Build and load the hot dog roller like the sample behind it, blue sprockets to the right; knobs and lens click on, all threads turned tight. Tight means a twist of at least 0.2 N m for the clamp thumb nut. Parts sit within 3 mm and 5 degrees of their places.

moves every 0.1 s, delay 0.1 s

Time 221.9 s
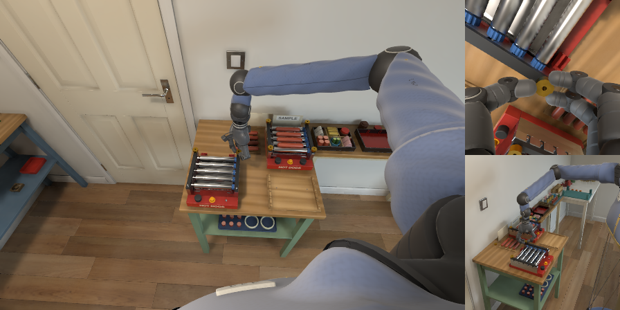C552 R508692405500600500463500593013t500481658i515517660m485515660e606574377 E481551

R499498499500521500500
hold
R500498499
hold
R500498499500501499500t500504498i500497498m500497498e498494502
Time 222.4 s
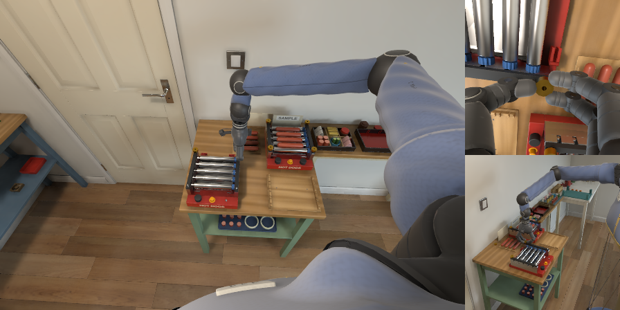C552 R508692405500600500499500600013t500481659i515517660m485515660e607576377 E481551

R499498499500506499500t500501500i500499500m500499500e496488504
R499498499500498500500t500499500i500501500m500501500e496486504
R500498499500475500500t500497500i500503500m500503500e497488503
R501499499500457500500i500503500m500504500
R500499499500451500500m500503500
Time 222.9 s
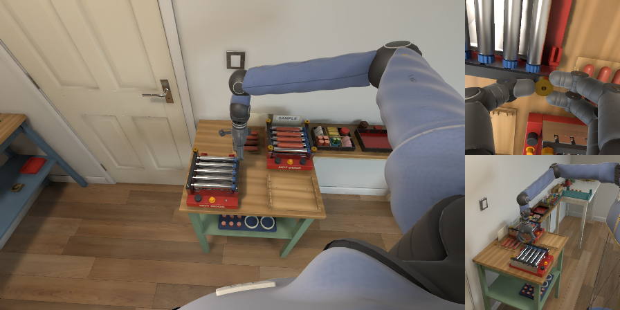C552 R508692405500600500496500600016t500479659i515518660m485516660e605571378 E481551

R500498500500450500500t500499500e498491502
R500498500500450500500
R500498500500450500500m500501500e495490503
R500499499499450499500
R499498499499450499500m500501500
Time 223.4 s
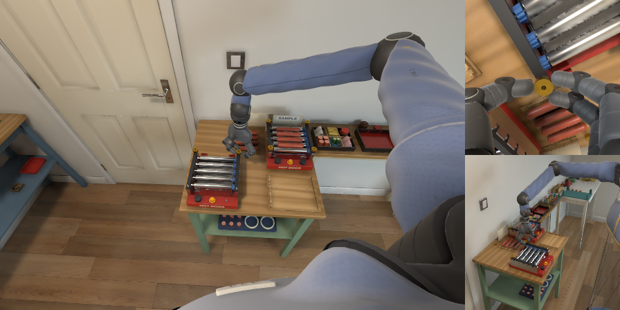C552 R508692406500600500414500551021t500477659i515521660m485520660e604566379 E481551

R499498499500450500500m500501500e497491502
R499498500500450500500
R499499499500450500500e494489503
R498499499500452500500t500501500
R498498499500454500500e498497501
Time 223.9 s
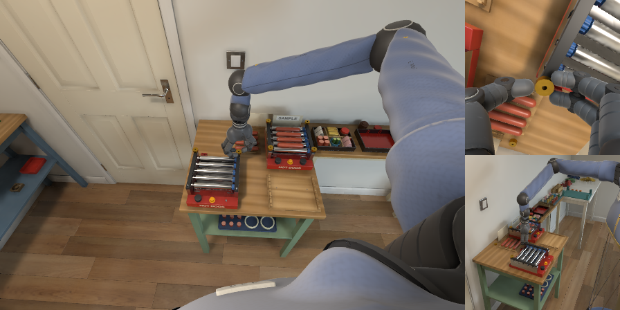C552 R508692406500600500407500462022t500477659i515521660m485521660e602560381 E481551

R499498499500454500500
R499498499499453500500
R498498499500451500500
R498499498500451500500e493490503
R498498498500450500500
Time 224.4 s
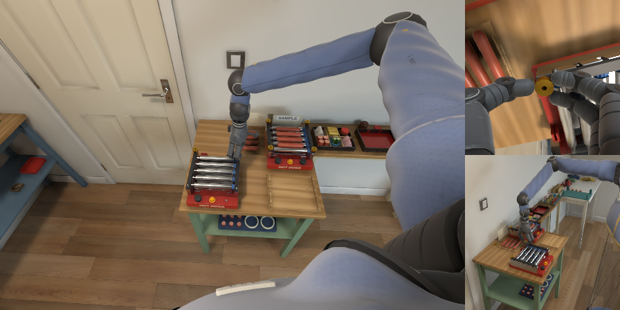C552 R507692406500600500469500405021t500478659i515521660m485521660e600556382 E481551

R499498498500450500500e493487503
R499498498500449500500
R499499498500450500500
R499499497500450499500e492488503
R499498498500450500500
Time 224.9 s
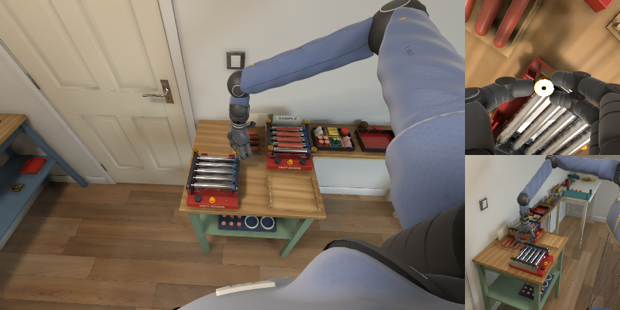C552 R507692406500600500558500418021t500478659i515521660m485521660e596550383 E481551

R499498498500450500500
R500500497500450500500e492489501
R500497498500449500500
R500498498500450500500
R500497498500450500500e489485502
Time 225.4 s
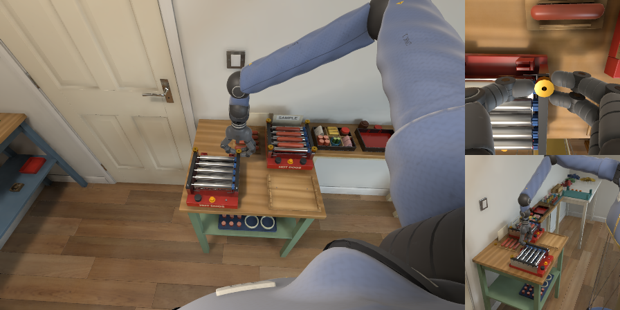C552 R507691405500600500600500497021t500478659i515521660m485521660e592541384 E481551

R500499497499450499500
R500498498500450499500
R501499499500450500500
R501498499499452500500e490487501
R501498499499469500500
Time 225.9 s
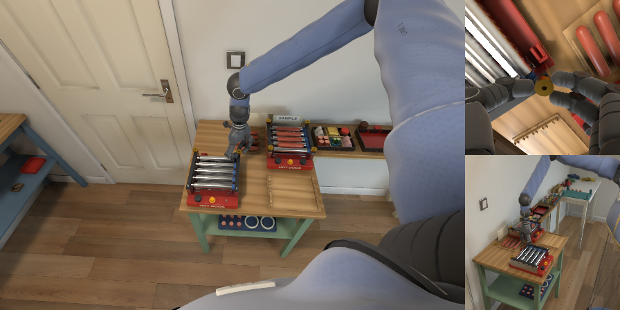C552 R508692405500600501569499572021t500478659i515521660m485521660e587534385 E481551

R499498499500488500500
hold
Rt500500499
Rt500504500i500496500m500497500
R499499499500497500500t500501500i500494500m500495500e505508500
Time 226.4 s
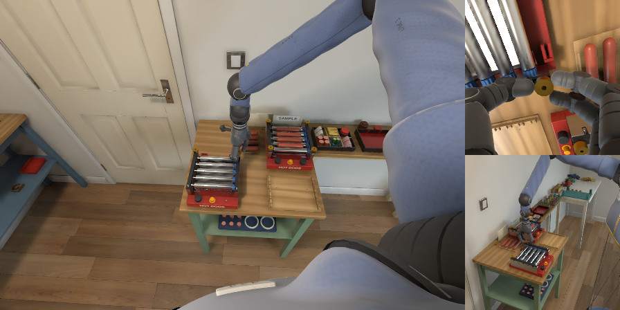C552 R508692405500600500538500593021t500478659i515521660m485521660e584531385 E481551

R499498498500495500500e512513499
R500499498500512500500t500499499i500500499m500495500e513518499
R499499498501535500500t500503498i500497498m500499499
R498499498501547500500t500507497i500495497m500498498
R498498499500550500500t500509496i500493497m500496497
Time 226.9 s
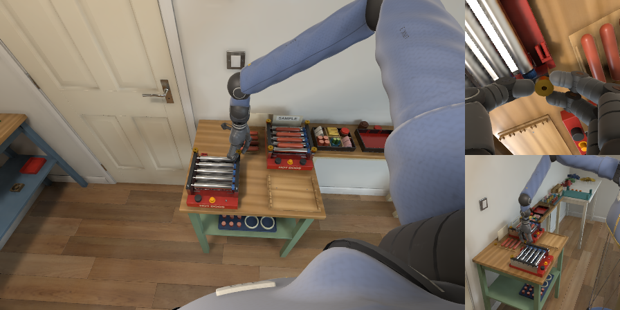C552 R508692405500600500563500578016t500479658i515518660m485516660e589537385 E481551

R499498499500550500500t500507497e508516499
R499498499501550500500t500507497i500493497m500494497
R499498499501551500500i500493497
R499498499501550500500i500492497m500495498
R499498499500550500500e507514498
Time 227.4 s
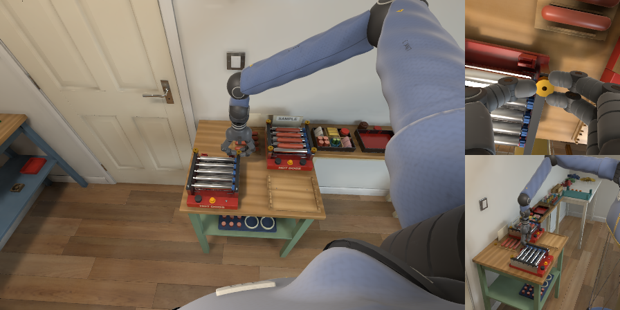C552 R507693405500600500600500506013t500481658i515517660m485515659e594546384 E481551

R499498499500550500500
R499498499501550500500
R499498499501550500500e506515498
R500498499501550500500
R500498499500550500500
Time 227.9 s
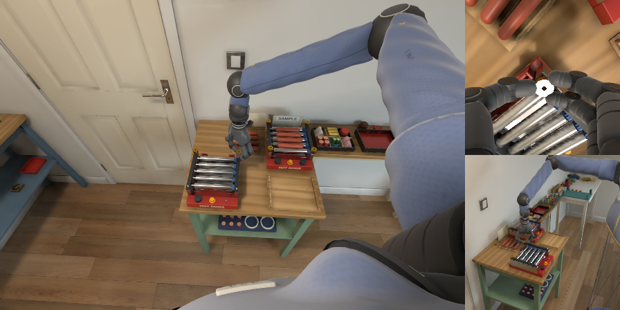C552 R507693406500600500565500424012t500481658i515516660m485515659e598553382 E481551

R500499499500551500500e505513498
R500498499501550500500
R500498499501548500500
R500499499500546500500e502506499
R500498499500546500500
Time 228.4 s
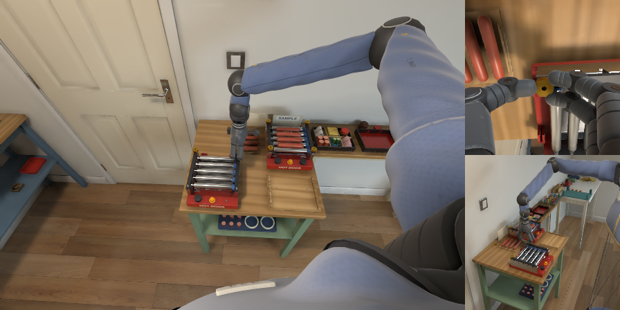C552 R507692406500600500481500402012t500481658i515516660m485515659e601559381 E481551

R499498499501547500500e501508499
R500498499501549500500
R500498499500550500500e503511498
R500499499500550500500
R500498499501549500500
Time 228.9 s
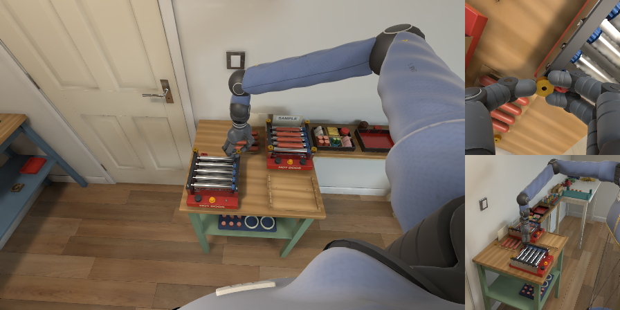C552 R508692406500600500411500454012t500481658i515516660m485515659e602563380 E481551

R500498498501550500500e505510497
R500498498500550500500
R500498498500550500500
R499498498500550500500e504511497
R499498498501551500500
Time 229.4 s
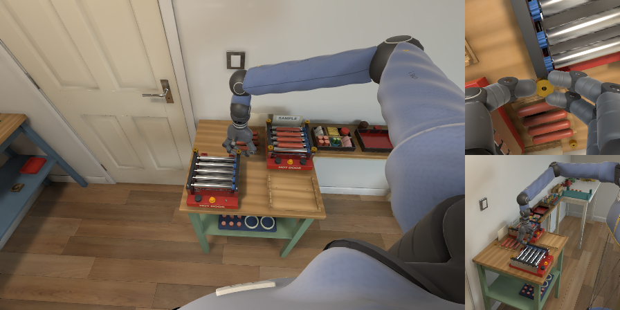C552 R508692406500600500413500550012t500481658i515516660m485515659e605568379 E481551

R499499498501550500500
R499498498500550500500e501510498
R499498498500550500500
R499499498500541500500
R500498499500522500500
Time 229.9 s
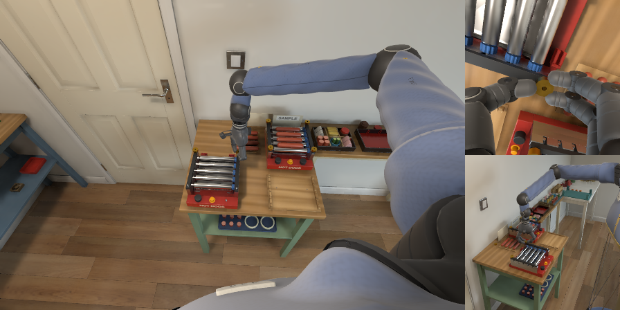C552 R508692405500600500486500599012t500481658i515516660m485515659e606573378 E481551

R500498499i500493496m500496499
hold
hold
R499498499500504500500t500504498i500496498m500498499e496491503
Rt500501500i500499500m500500499e497484504
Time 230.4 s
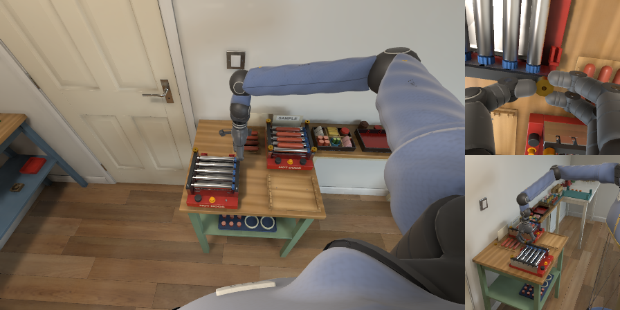C552 R508692405500600500499500600012t500481658i515516660m485515660e606575377 E481551

R500498499500485500500t500499500i500501500m500501500
R500498499500463500500t500498500i500503500m500503500e499490502
R500499500500452500500t500497500i500503500m500504500
R500499499500450500500e496488503
R500498499500450500500t500498500
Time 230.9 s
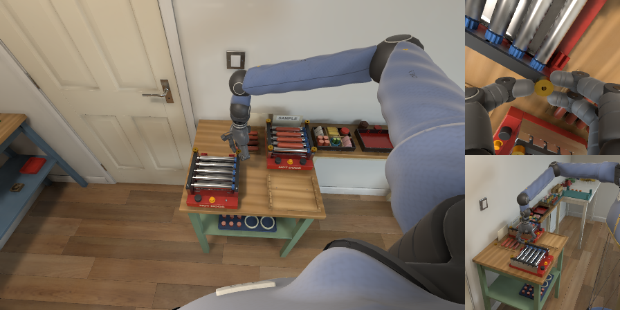C552 R508692405500600500460500591018t500478659i515519661m485518660e605568379 E481551

R500498499500450500500t500499499i500501499
R500499500500450499500t500500499m500501500
R499498500500450500500t500501500m500501500e494491503
R499498500500449500500
R499498499500451500500m500501500e494489503
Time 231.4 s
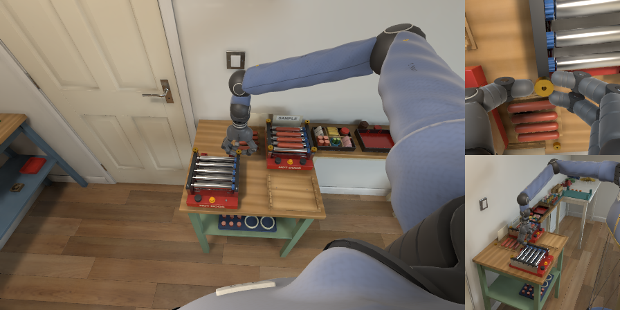C552 R508692406500600500401500514021t500477658i515521660m485520660e603562380 E481551

R499499499500454499500
R498498499500455500500e497499501
R498498499499453500500
R499499499500451500500
R498498499500450500500e493490503
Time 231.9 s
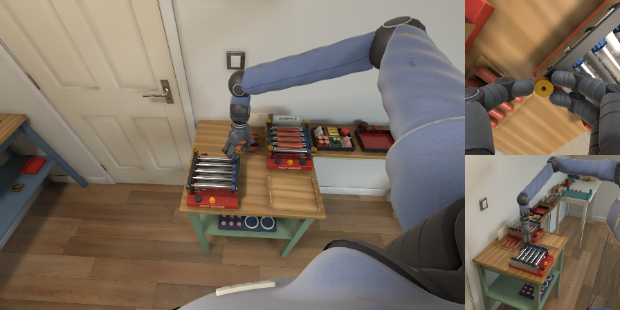C552 R508693406500600500420500440021t500477659i515521660m485521660e601559381 E481551

R499498499500450500500
R499498499500450500500e493488503
R499499498500450500500
R498498498500450499500
R498498498500450500500e490486503
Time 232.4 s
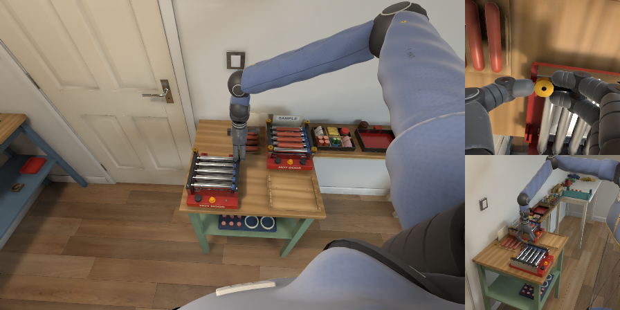C552 R507692406500600500509500400021t500477659i515521660m485521660e598552383 E481551

R499499498500450500500
R499498498500451500500
R500499496500450500500
R499498498500449500500e490488502
R500498498500450499500
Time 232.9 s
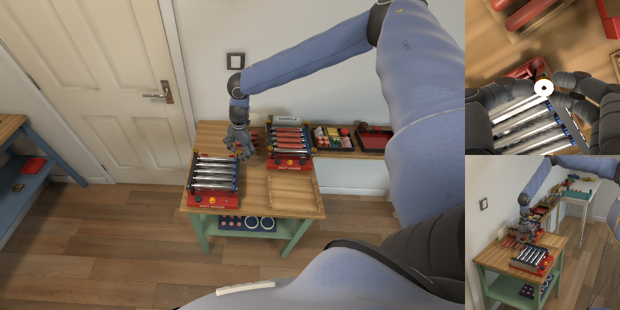C552 R507693406500600500580500439021t500477659i515521660m485521660e594546384 E481551

R499498498500450500500
R500498498499451500500e489486502
R500499498499450500500
R500498498500450500500
R501499498500450500500
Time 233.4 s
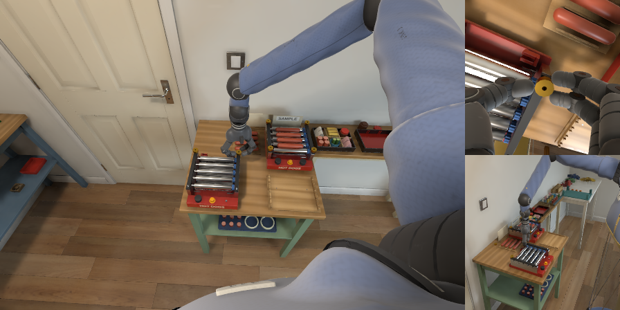C552 R507693405500600500596500527021t500477659i515521660m485521660e588537385 E481551

R500498499500450500500e487485501
R501498498500450500500
R500498498500461500500
R500498498500480499500
hold
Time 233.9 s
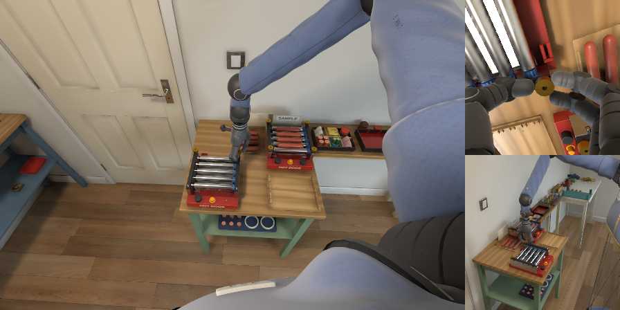C552 R508693405500600500539500592021t500477659i515521660m485521660e583529385 E481551

R500498499500500500500
R500499499
R500499499500498500500t500505500i500495500m500495500
R499499499500494500500e508511500
R499499499500504500500t500499500i500495500m500495500e522529499
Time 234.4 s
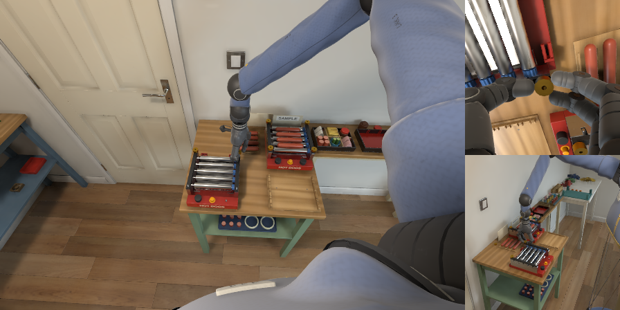C552 R508693405500600500536500593020t500478659i515520660m485520660e582528385 E481551

R500499499500527500500t500500499i500499499m500500499e526535498
R500499499500544500500t500503498i500497498m500498499
R498499498501549500500t500507497i500496498m500497498
R498498498501550500500t500509496i500495497m500495498
R498498499500550500500t500507496
